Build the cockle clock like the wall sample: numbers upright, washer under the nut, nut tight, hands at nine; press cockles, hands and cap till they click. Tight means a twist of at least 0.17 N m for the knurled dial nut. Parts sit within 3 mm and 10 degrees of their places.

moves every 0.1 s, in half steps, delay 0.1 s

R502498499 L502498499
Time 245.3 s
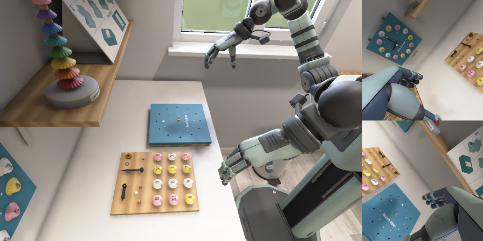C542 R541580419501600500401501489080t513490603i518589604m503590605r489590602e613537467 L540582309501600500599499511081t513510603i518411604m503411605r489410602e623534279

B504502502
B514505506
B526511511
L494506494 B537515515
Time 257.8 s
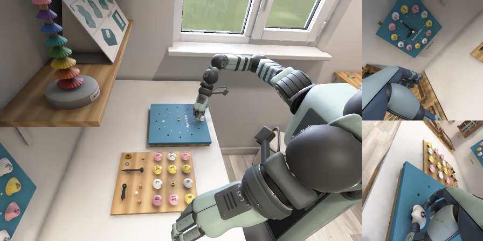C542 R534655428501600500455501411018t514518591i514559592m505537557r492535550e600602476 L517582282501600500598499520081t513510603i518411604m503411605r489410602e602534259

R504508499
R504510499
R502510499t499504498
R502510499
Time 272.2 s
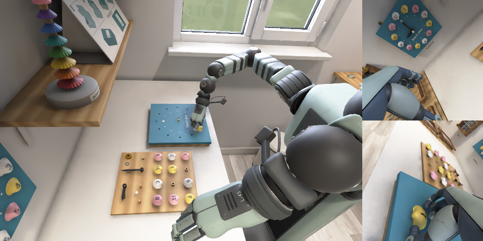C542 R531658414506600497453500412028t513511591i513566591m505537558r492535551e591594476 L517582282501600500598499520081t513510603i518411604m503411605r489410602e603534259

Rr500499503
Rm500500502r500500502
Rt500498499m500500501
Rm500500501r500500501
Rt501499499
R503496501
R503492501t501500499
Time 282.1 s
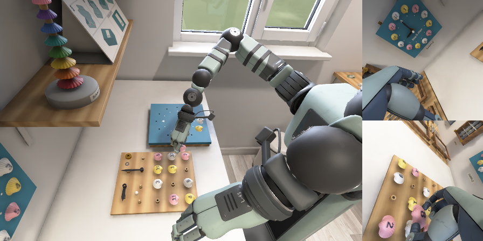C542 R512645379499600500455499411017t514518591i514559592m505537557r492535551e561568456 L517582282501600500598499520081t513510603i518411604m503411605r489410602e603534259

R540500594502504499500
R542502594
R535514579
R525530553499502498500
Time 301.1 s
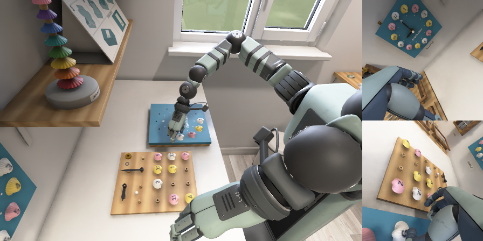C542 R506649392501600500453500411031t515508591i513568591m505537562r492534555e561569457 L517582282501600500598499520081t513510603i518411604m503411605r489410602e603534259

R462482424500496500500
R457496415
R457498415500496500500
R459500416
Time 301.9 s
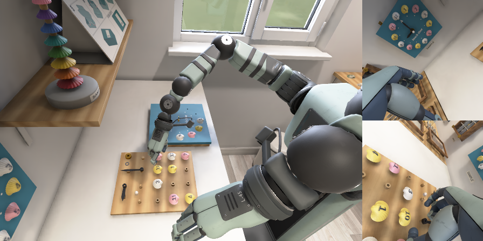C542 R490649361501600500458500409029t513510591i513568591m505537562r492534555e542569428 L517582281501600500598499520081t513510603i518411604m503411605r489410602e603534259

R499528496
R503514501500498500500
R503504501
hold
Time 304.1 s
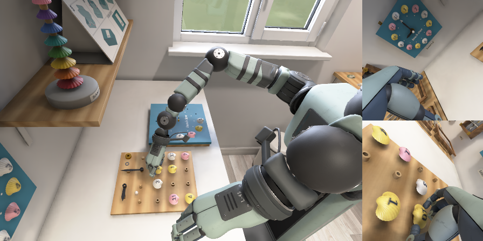C542 R489662360499600500460500408022t513513590i514560592m505537562r492534555e540577426 L517582282501600500598499520081t513510603i518411604m503411605r489410602e603534259

Rt500499500i500499500
Rt500503500i500498499m500500499r500500499
Rt500504500i501497499m500500497r500500498
Rt500504500r500500497
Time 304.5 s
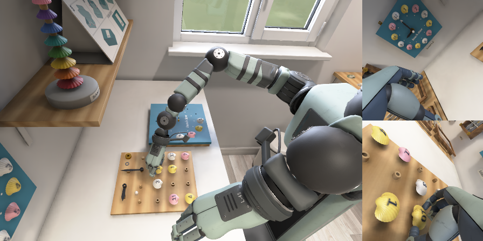C542 R489662360499600500461500408021t513514590i514559591m505537562r492534555e540577426 L517582281501600500598499520081t513510603i518411604m503411605r489410602e603534259

Rt500504499i500495498m500500497
Rt500504499i500494498m500500497r500500498
R503498501r500500498
R502494499m500500498r500501498
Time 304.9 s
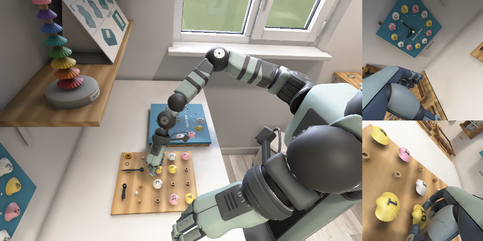C542 R489662360499600500460500408019t513516591i514559591m505537558r492534552e540576426 L517582282501600500598499520081t513510603i518411604m503411605r489410602e603534259

R503490501i501495499
R503482501
R503474501
R503460503500502500500
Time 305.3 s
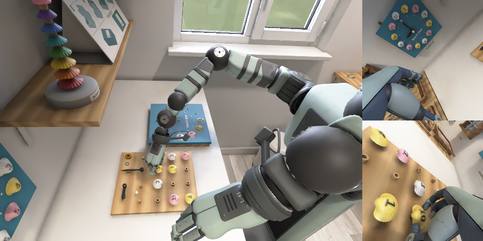C542 R489659360499600500460500408017t513517591i514558592m505537557r492535550e540574427 L517582282501600500598499520081t513510603i518411604m503411605r489410602e603534259

R504442505
R507438523500504500500
R512448553
R516466579500504500500
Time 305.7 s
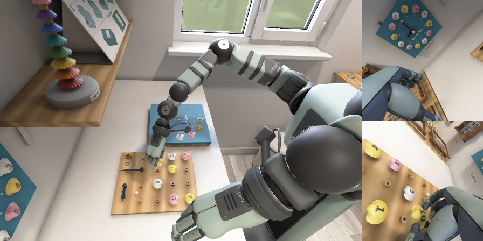C542 R489649364499600500458500409017t513517591i514558592m505537556r492535550e544567432 L517582281501600500598499520081t513510603i518411604m503411605r489410602e603534259

R518484593500504500500
R517498595500504500500e537508566
R517500595500504500500
R519500595500504500500
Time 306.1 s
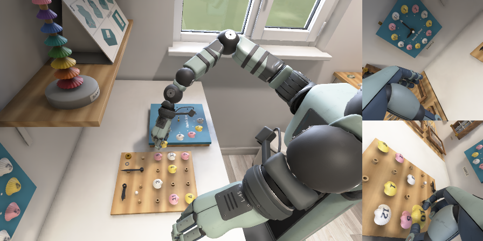C542 R493646383499600500456499410017t513517591i514558592m505537556r492535550e553567447 L517582282501600500598499520081t513510603i518411604m503411605r489410602e603534259

R518504593500504500500
R516516577502504499500
R510530551502504499500
R506534525500504500500
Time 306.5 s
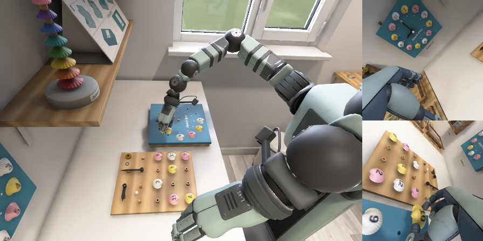C542 R496648400499600500453499412017t513517591i514558592m505537556r492535550e560570456 L518582282501600500598499520081t513510603i518411604m503411605r489410602e603534259

R502528508500504500500
R502514499500504500500
hold
hold
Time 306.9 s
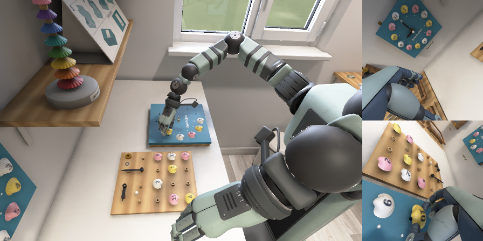C542 R496653403500600500451499413017t513517591i514558592m505537556r492535550e560572457 L517582282501600500598499520081t513510603i518411604m503411605r489410602e603534259

hold
hold
hold
R499502498502506499500
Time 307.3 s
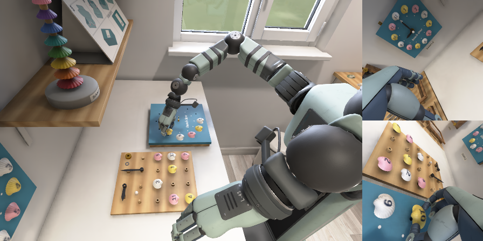C542 R496653403500600500451499413017t513517591i514558592m505537556r492535550e560572457 L517582282501600500598499520081t513510603i518411604m503411605r489410602e603534259

R499506498504510499500
R500508500502508499500
R502508499
R502508499
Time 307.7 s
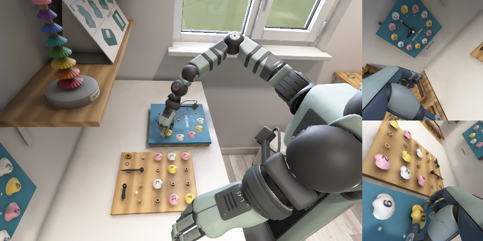C542 R496655403500600501446501416017t513517591i514558592m505537556r492535550e560572456 L517582282501600500598499520081t513510603i518411604m503411605r489410602e603534259

R502508499
R502508499
R502510499
R502510499
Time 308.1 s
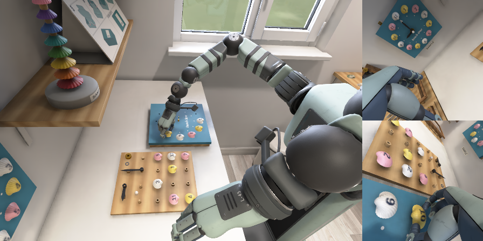C542 R496657403500600501446501416017t513517591i514558592m505537556r492535550e559573456 L517582282501600500598499520081t513510603i518411604m503411605r489410602e603534259

R502508499
hold
hold
hold
Rt500501499i500498499
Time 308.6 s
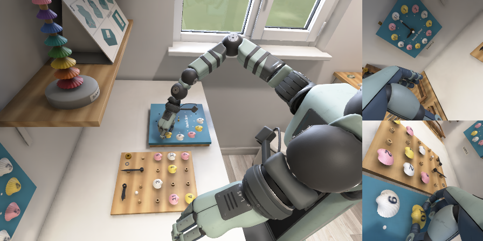C542 R496658403500600501446501416018t513517591i514558591m505537556r492535550e559573456 L517582282501600500598499520081t513510603i518411604m503411605r489410602e603534259

Rt499500500i500499500
Rt500499500i500501500
R502500499
Rt500498500i500502500
Rt500498500
Rt499494500i499506500
Rt498493500i498512500m500500503r500499502
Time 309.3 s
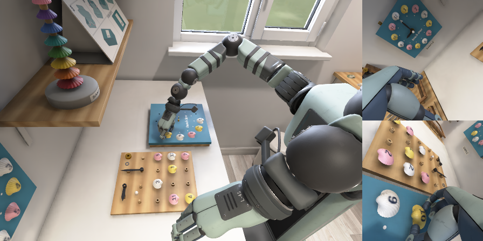C542 R496658403500600501446501416021t513515591i514559591m505537556r492535550e559574456 L517582282501600500598499520081t513510603i518411604m503411605r489410602e603534259

Rt499494500i498512500m500500504r500499504
Ri498510500m500500504
Rm500500503r500500503
Rt501500500i500499500m500500502
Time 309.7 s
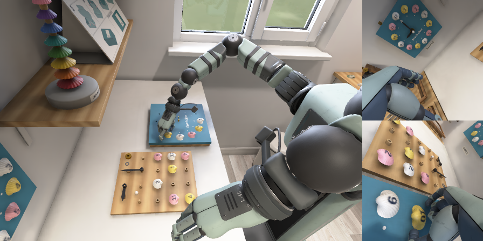C542 R496658402500600501446501416033t512509591i512572591m505537561r492534554e559573456 L517582282501600500598499520081t513510603i518411604m503411605r489410602e603534259

Rt501504500i501493500
Rt501507499i501490499m500500497r500500498
Rt501507499i501492499m500500497
Ri501495499r500500497
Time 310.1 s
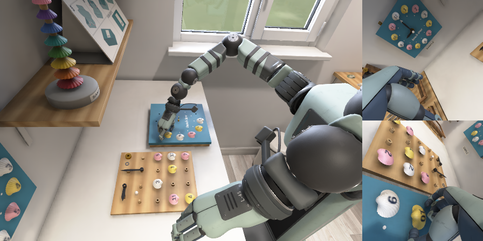C542 R496658403500600501446501416025t512513590i513565590m505537560r492534554e559574456 L517582282501600500598499520081t513510603i518411604m503411605r489410602e603534259

Rt501501500i500499500m500500497
Rt500499501i499502501r500500498
R502494499t500495501i499506502m500500504r500500503
R502490499i499506501r500500504
